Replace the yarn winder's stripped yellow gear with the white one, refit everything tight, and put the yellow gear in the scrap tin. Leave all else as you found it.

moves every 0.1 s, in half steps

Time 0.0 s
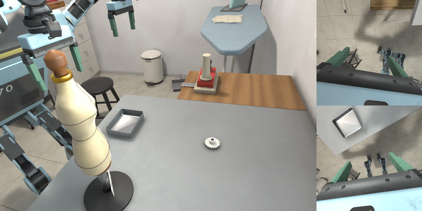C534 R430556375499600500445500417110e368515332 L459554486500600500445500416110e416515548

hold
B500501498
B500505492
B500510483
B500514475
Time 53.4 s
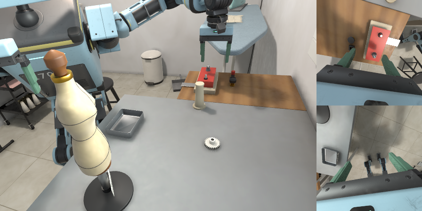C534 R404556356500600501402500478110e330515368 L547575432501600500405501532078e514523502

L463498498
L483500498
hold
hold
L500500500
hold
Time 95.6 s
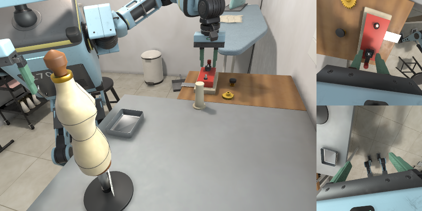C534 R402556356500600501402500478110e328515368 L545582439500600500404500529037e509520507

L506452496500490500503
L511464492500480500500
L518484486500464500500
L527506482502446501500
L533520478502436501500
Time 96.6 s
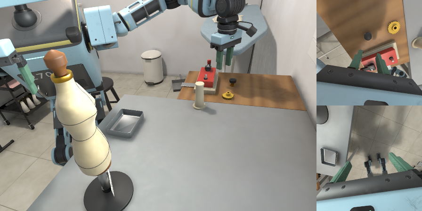C534 R402556356500600501402500478110e328514368 L559582430500600500421500438040e516522493

L534526476500428500500
L532524480501436498500
L526518483501450498500
L517510488498466499500
L508506493498482499500
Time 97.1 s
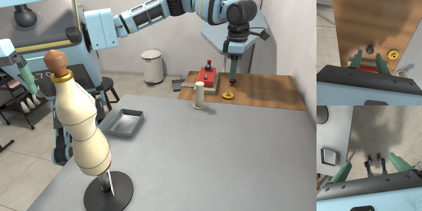C534 R402556356500600501402500478110e328514368 L566588424499600500463500407040e520529485

L504502497500492500500
hold
hold
L498506499
L496514500
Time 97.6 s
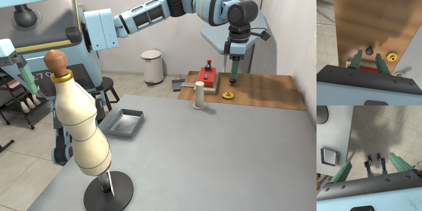C534 R402556356500600501402500478110e328514368 L566588424499600500466500406040e520529485

L496524500
L496530500
L498526499
L500518500
L500508500
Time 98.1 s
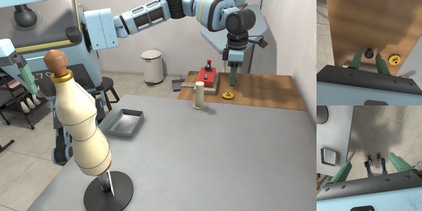C534 R402556356500600501402500478110e328515368 L566594424499600500466500406040e520531485

hold
L500500500499500497475
hold
L500498500500500500500
hold
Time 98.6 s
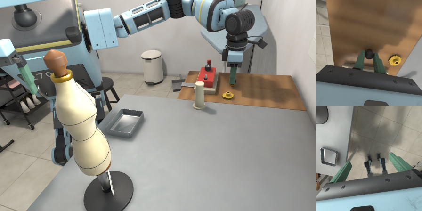C534 R402556356500600501402500478110e328514368 L566595424500600500466500406025e520531486

hold
hold
L500490500
L499476502500498500500
L496456505500488500500
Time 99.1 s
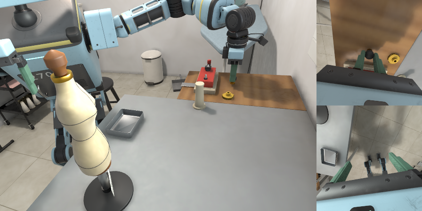C534 R402556356500600501402500478110e328515368 L566591424500600500468500405025e520530486

L489444508500476500500
L480446515500456500500
L472454522500440500500
L466458524500430500500e471442524
L466456526500424500500
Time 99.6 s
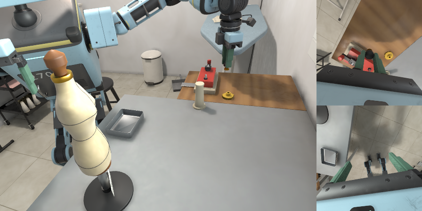C534 R402556356500600501402500478110e328514368 L559578429501600500517500401025e515518491

L463456527502422501500
L462458528500420500500
L465458527500420500500
L465458527499422502500
L468464525499430502500
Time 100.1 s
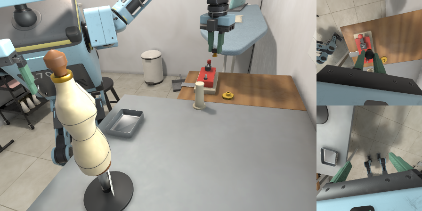C534 R402556356500600501402500478110e328514368 L549567436500600500578500438025e504504497

L473474520500440500500
L480498515502456501500e486494515
L487520509502472501500e499510515
L494532504500486500500
L497526501500496500500
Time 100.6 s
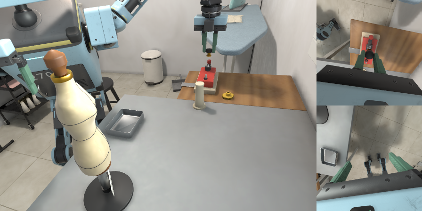C534 R402556356500600501402500478110e328515368 L545569439500600500593500464025e500501500

L500514500
L500506500
hold
L500500500
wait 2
L500506500
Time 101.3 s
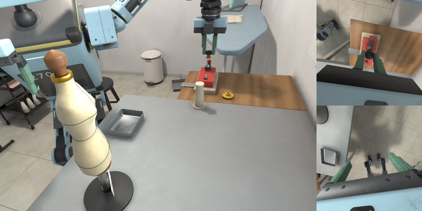C534 R402556356500600501402500478110e328514368 L545570439500600500593500463025e501502500

L500516500
L500526500
L500530500
L500526500
L500516500
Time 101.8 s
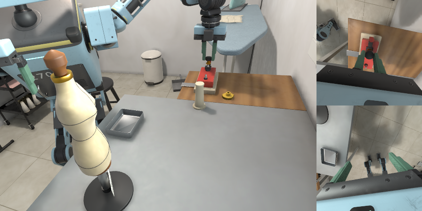C534 R402556356500600501402500478110e328515368 L545577439500600500593500463025e502503500

L500512500
L500510500
L500512500500500500500
hold
hold
L500504500
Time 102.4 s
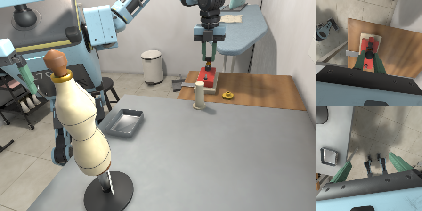C534 R402556356500600501402500478110e328515368 L545577439500600500593500463025e502504500

L500496500
L500480500
L500464500
L500466500
L500478500
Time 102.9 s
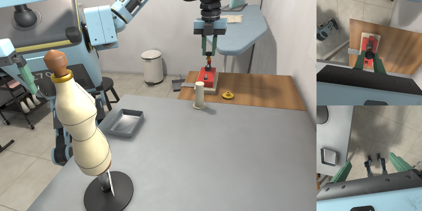C534 R402556356500600501402500478110e328514368 L545571439500600500593500463025e501502500

L500490500
hold
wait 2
L500504500
L500510500
L501512498
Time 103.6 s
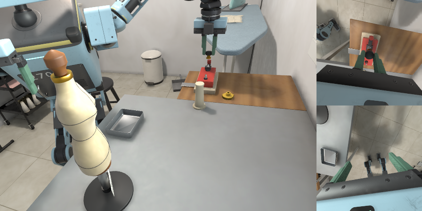C534 R402556356500600501402500478110e328514368 L545571439500600500593500463025e501502500

L501512498
L500512500
L499512502
L500512500
L500512500
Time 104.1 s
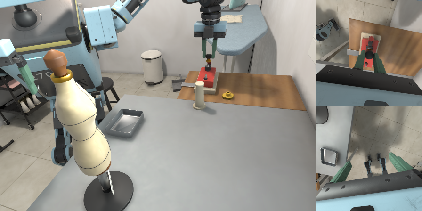C534 R402556356500600501402500478110e328514368 L545574439500600500593500463025e502503500

L500512500
L500512500
L500510500
L500510500
L500510500
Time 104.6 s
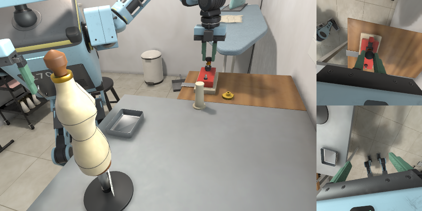C534 R402556356500600501402500478110e328514368 L545577439500600500593500463025e502504500

L500510500
L500500500
hold
hold
hold
hold
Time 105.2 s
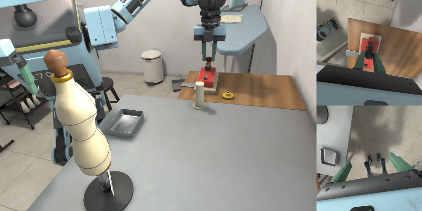C534 R402556356500600501402500478110e328515368 L545577439500600500593500463025e502504500

hold
L500494500
L500488500
L500476500
L502470501
L502474501
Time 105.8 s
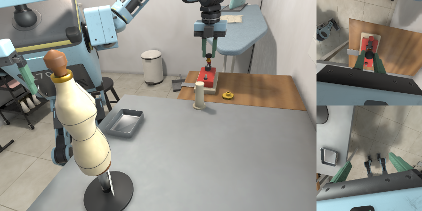C534 R402556356500600501402500478110e328514368 L545573439500600500593500463025e501502500

L501484498
L501492498
hold
hold
hold
L497504501
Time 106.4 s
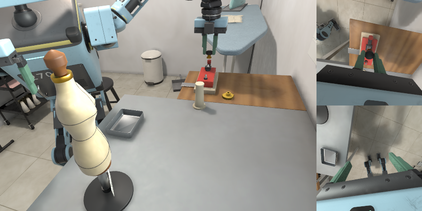C534 R402556356500600501402500478110e328514368 L545570439500600500593500463025e501502500

L497510501
L497512501
L500512500
L500512500
L500512500
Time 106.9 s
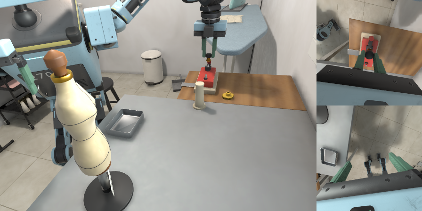C534 R402556356500600501402500478110e328515368 L545574439500600500593500463025e501503500

L500512500
L500512500
L500512500
L499510502
L499510502
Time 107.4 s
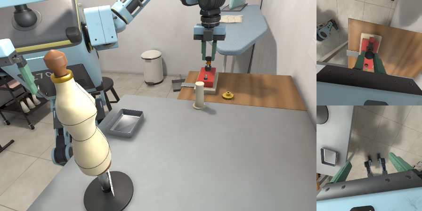C534 R402556356500600501402500478110e328515368 L545577439500600500593500463025e502503500

L500510500
L501510498
L501512498
L500500500
hold
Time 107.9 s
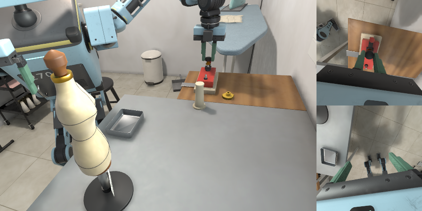C534 R402556356500600501402500478110e328515368 L545577439500600500593500463025e502504500

hold
hold
hold
hold
L501502498
hold
L500504500
L500506500
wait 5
L498504499
L499506502
L501506503
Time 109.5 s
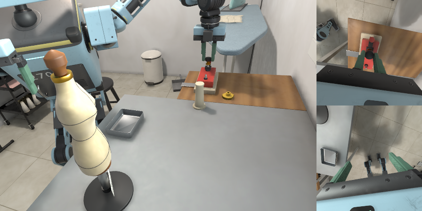C534 R402556356500600501402500478110e328515368 L545577439500600500593500463025e502503500

L504506502
L503504499
L503506499
hold
L501506498
L499506497
